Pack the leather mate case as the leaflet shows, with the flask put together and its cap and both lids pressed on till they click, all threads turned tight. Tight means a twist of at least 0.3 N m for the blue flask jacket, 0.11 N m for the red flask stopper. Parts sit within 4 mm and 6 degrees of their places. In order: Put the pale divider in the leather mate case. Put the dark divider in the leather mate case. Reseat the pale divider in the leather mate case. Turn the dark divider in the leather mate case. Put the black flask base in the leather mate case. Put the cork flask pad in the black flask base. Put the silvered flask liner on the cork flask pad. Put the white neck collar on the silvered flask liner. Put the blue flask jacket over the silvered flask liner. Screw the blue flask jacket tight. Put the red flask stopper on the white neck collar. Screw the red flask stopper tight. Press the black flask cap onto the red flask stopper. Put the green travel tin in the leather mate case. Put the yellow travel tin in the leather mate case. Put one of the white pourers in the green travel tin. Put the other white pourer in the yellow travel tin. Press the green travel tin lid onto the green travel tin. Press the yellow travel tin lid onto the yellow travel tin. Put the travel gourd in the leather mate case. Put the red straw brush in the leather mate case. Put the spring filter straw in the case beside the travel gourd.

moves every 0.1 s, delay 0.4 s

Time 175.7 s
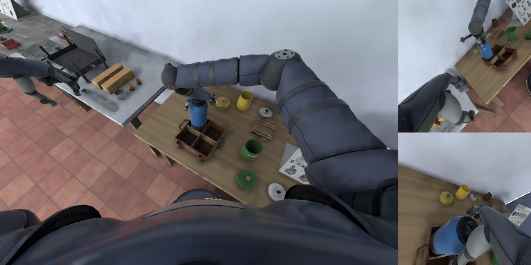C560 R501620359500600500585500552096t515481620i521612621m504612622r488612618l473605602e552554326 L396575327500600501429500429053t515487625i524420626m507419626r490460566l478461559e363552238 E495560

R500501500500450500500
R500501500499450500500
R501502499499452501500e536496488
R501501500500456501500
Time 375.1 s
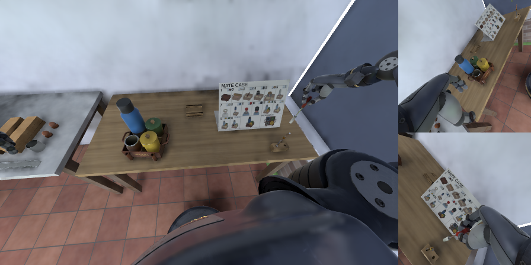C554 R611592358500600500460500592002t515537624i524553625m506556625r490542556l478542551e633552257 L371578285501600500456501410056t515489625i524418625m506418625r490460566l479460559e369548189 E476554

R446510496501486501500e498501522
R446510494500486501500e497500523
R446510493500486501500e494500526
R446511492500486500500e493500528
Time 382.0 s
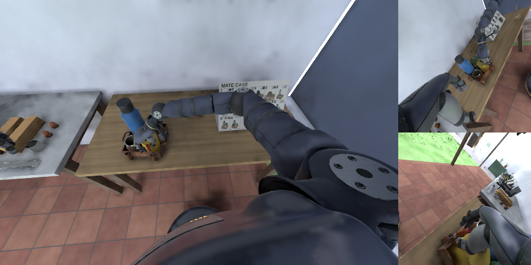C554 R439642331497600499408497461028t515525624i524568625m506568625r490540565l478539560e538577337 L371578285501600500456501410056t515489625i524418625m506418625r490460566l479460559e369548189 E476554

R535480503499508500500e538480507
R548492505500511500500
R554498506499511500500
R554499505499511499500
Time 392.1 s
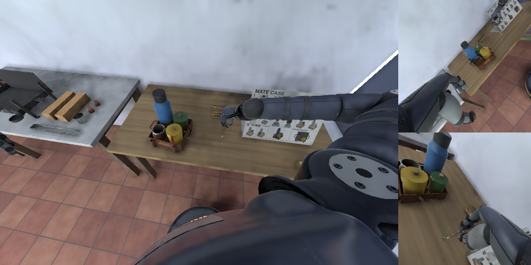C554 R534628356500600500463500593002t515537624i523553626m506555626r490543556l478542551e616558310 L371578284501600500456501410056t515489625i524418625m506418625r490460566l479460559e370549185 E476554

R503501500 L502501502
hold
hold
hold
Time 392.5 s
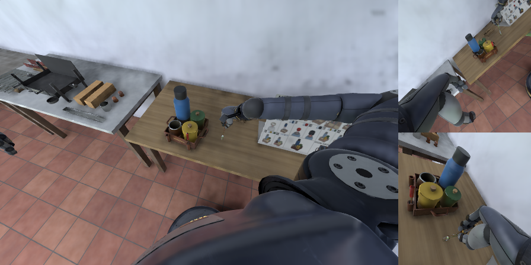C554 R535628356500600500463500593002t515537624i523553626m506555626r490543556l478542551e618558308 L371578285501600501456501410056t515489625i524418625m506418625r490460566l479460559e370549189 E476554

hold
R498487500
R496472500
R488462501500501500500
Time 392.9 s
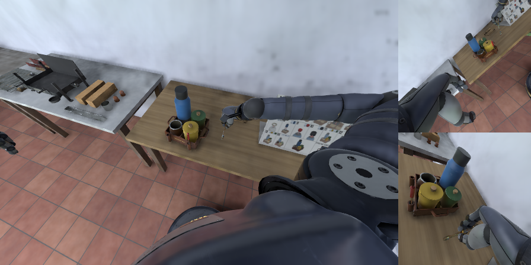C554 R535628355500600500463500593002t515536624i524552625m506555625r490543556l478542551e618557307 L371578285501600500456501410056t515489625i524418625m506418625r490460566l479460559e369548189 E476554

R477458502500502500500
R464462503500503499500
R455471504500504499500
R450481506500505499500e453499544
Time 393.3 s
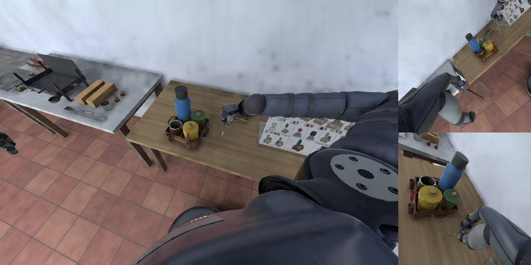C554 R534622355500600500463500593002t514536624i524552625m506555625r490543556l478542551e618556307 L371578285501600500456501410056t515489625i524418625m506418625r490460566l479460559e369548189 E476554

R447489506501505500500e449497541
R446494505501504500500
R446497505501505500500
R445499505501505500500
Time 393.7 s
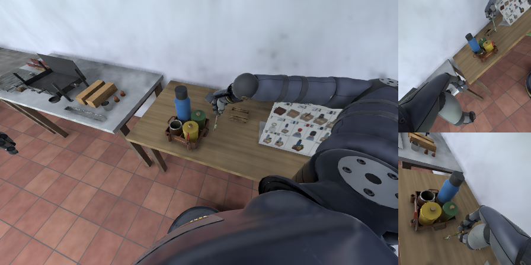C554 R520606357500600500467500595002t514536624i524552625m506555625r490543556l478542551e608556319 L371578285501600500456501410056t515489625i524418625m506418625r490460566l479460559e369548189 E476554

R445501505500505500500t501511496i499497498
R445505505500505500500e441501514
R447509505501504500500e443500509
R450517504501504500500
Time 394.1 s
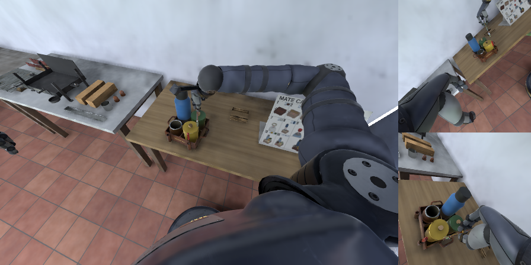C554 R496602359501600501475500597002t514536624i524552625m506555625r490543556l478542551e584556335 L371578285501600500456501410056t515489625i524418625m506418625r490460566l479460559e369548189 E476554

R455527504501504500500
R465538503501503500500
R477546502
R489542501501501501500e487518495
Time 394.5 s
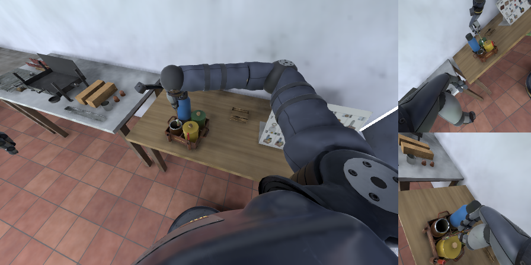C554 R469604362502600501482500598002t515537624i524553625m506555625r490543556l478542551e552558342 L371578285501600500456500410056t515489625i524418625m506418625r490460566l479460559e369548189 E476554

R497532501
R501518500
R501507500
hold
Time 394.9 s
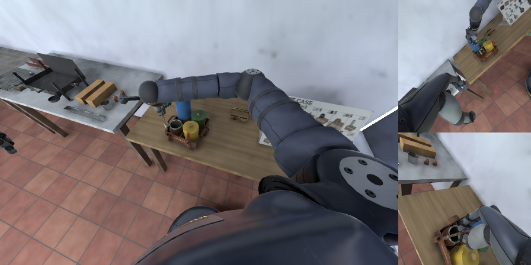C554 R456618363503600501486499599002t515537624i524553625m506555625r490543556l478542551e540565340 L371577285501600500456501410056t515489625i524418625m506418625r490460566l479460559e370548189 E476554

hold
R501501500501499498500
R501502500503498496500
R500502499503499496500
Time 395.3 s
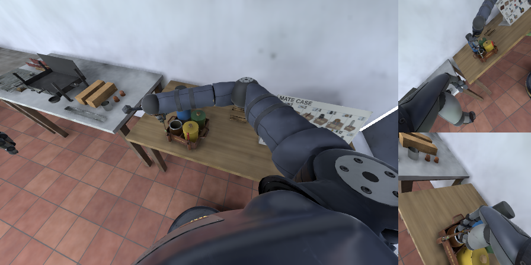C554 R455627363502600502487499599002t515537624i524553625m506555625r490543556l478542551e538569339 L371578285501600500456501410056t515489625i524418625m506418625r490460566l479460559e369548189 E476554

R499501499
R500501500500500500500t500510497i499496499m499492496
hold
hold
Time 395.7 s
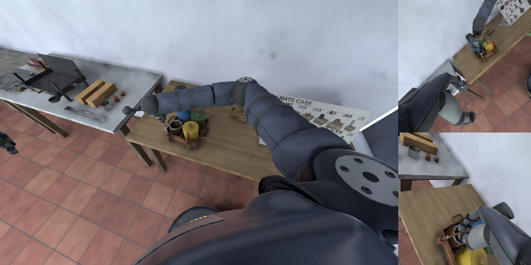C554 R455627363505600504485496599002t515537624i524553625m506555625r490543556l478542551e537569339 L371578285501600500456501410056t515489625i524418625m506418625r490460566l479460559e369548189 E476554

R501505500500499500500
R500509500
R500510500500499500500
R500509500
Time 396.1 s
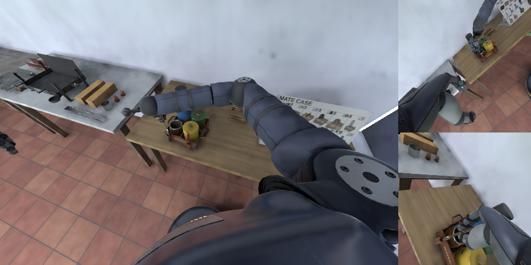C554 R455627363506600505485496599002t515537624i524553625m505555625r490543556l478542551e537569339 L371578285501600500456501410056t515489625i524418625m506418625r490460566l479460559e369548189 E476554

R501510500
hold
hold
hold
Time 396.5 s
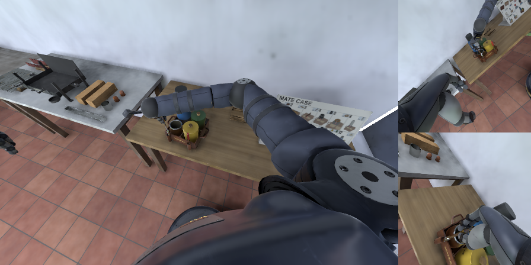C554 R455629363506600505484496599002t515537624i524553625m505555625r490543556l478542551e537570339 L371578285501600500456501410056t515489625i524418625m506418625r490460566l479460559e369548189 E476554

R502501500t501511497i498494498m501495499
R502496500
R501496501
hold
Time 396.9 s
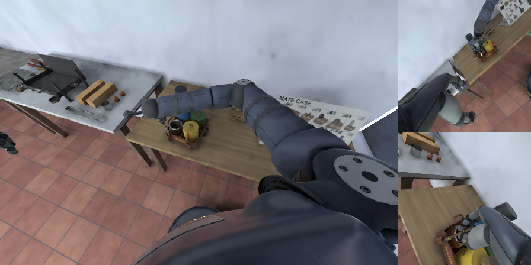C554 R455630363505600505484496599001t515537624i524553625m505554624r490543556l478542551e537571339 L371578285501600500456501410056t515489625i524418625m506418625r490460566l479460559e369548189 E476554

hold
hold
hold
R499502500501499501500
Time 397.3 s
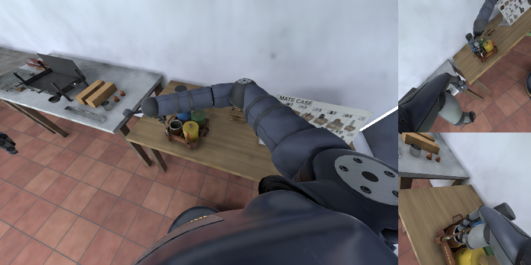C554 R455629363506600505484496599002t516537624i524553626m506555626r490543556l478542551e537570339 L371578285501600500456501410056t515489625i524418625m506418625r490460566l479460559e369548189 E476554

hold
R501501499501500501500
hold
R500501500
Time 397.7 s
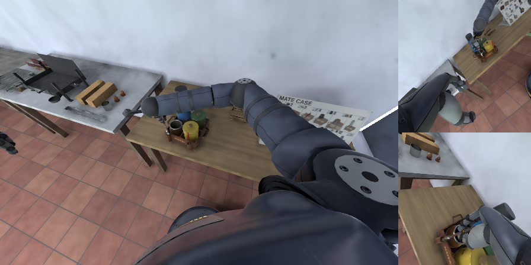C554 R455628363506600505484496599002t516537624i524553626m506555626r490543556l478542551e537570339 L371578285501600500456501410056t515489625i524418625m506418625r490460566l479460559e369548189 E476554

Ri499495498m499493496
R500503500
R501504500
R501503501500499500500
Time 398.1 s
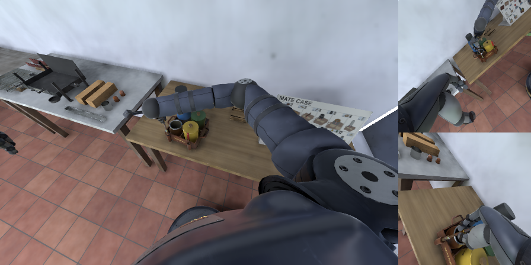C554 R455629363504600506483495598002t516537624i524553626m506555626r490543556l478542551e538570339 L371578285501600500456501410056t515489625i524418625m506418625r490460566l479460559e369548189 E476554

Ri498494498m500495498
R500501500
hold
hold
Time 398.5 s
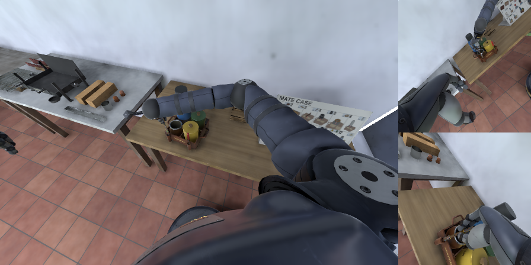C554 R455629363504600506483495598001t516537624i524553625m505554625r490543556l478542551e538571339 L371578285501600500456501410056t515489625i524418625m506418625r490460566l479460559e369548189 E476554

R499499499
R499498499
R499499499
hold
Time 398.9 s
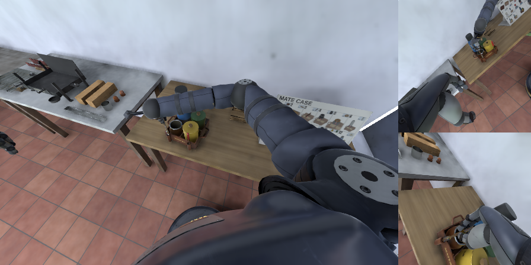C554 R455629363504600506482495598002t516537624i524553626m505555625r490543556l478542551e538571339 L371578285501600500456501410056t515489625i524418625m506418625r490460566l479460559e369548189 E476554

hold
hold
R500502500
R500504500
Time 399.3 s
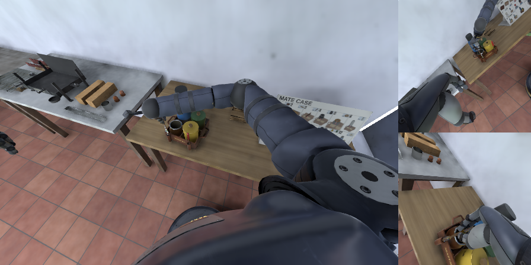C554 R455629363504600506482495598002t516537624i524553626m505555625r490543556l478542551e538570339 L371578285501600500456501410056t515489625i524418625m506418625r490460566l479460559e369548189 E476554

R500506500e498498500
R500507500
hold
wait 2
R501510500t500508497i498495498m500495498
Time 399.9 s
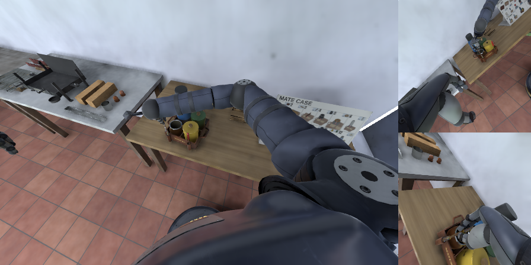C554 R455630363504600506482495598002t516537624i524553626m505555625r490543556l478542551e537571339 L371578285501600500456501410056t515489625i524418625m506418625r490460566l479460559e369548189 E476554

R502520500500500501500t500507497i499496498m501496498
R502526500t500506498m501497498
R502526501501500501500t500505498i499497499r500500501l500499501
R501522500t500505499r500499502
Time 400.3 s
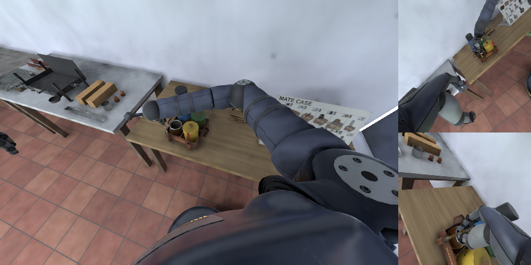C554 R455631363504600506482495598002t516537624i524553626m505555625r490543556l478542551e537571339 L371578285501600500456501410056t515489625i524418625m506418625r490460566l479460559e369548189 E476554

R501514500500500501500l501499502
R501507500t500505499i499498499m500497499r500499502
hold
Rt500504499r500500501l500500501
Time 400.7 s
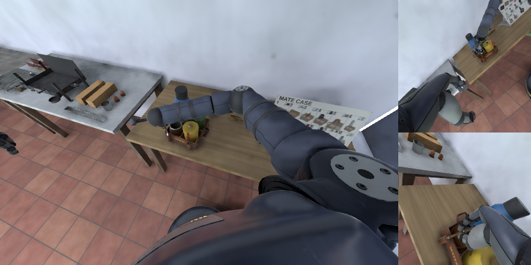C554 R455641363503600507482494598003t516536624i524553625m506555625r490543556l478542551e538576337 L371578285501600500456501410056t515489625i524418625m506418625r490460566l479460559e369548189 E476554

R500502500r500500501
Rt500503499m500498499
Rt500501500i500499500m500499500
Rt500499500i500501500m500501500r500500499l500500499
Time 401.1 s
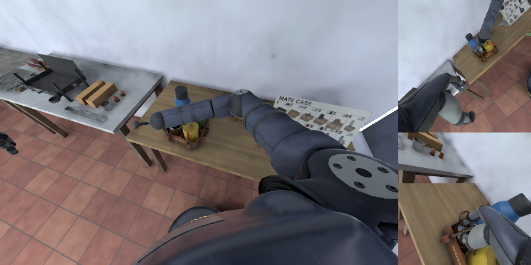C554 R455644363502600507482494598003t516536624i524553625m506555625r490542559l478541554e538578337 L371578285501600500456501410056t515489625i524418625m506418625r490460566l479460559e369548189 E476554

Rt500498500i500502500m500502500
Rt500497500i500504500m500504500
Rt500496500i500505500m500504500
Rt500490500i500513500m500511500r500499503l501499502
Rt500493500m500509500r500499505l501499504
hold
Rr500500504l500500503
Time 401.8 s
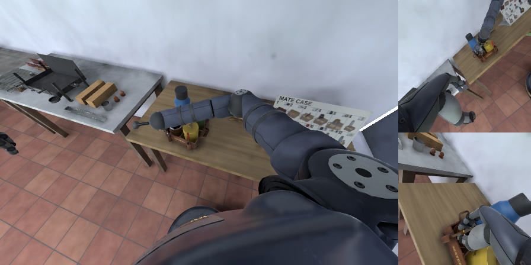C554 R455645363503600507482494598010t516533625i524557625m506559625r490542559l478541553e538578337 L371578285501600500456501410056t515489625i524418625m506418625r490460566l479460559e369548189 E476554

Rr500500502
Ri499500500r500500502l500500502
hold
hold
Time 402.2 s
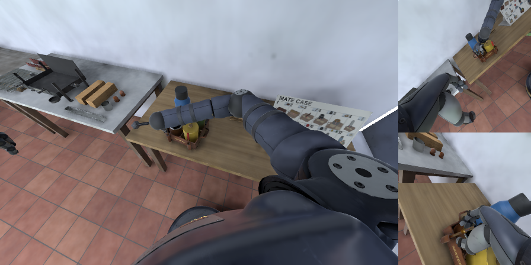C554 R455645363502600507482494598028t516526625i524569626m506568625r490540565l479540558e538578337 L371578285501600500456501410056t515489625i524418625m506418625r490460566l479460559e369548189 E476554

R500490500t500496500i500503500m500504500e501490504
R500478500t500488500i500512500m500512500e502484506
R500468500t500488500m500512500e504482506
R500464500e504482505
R500468500e504481505
R501476500e502487503
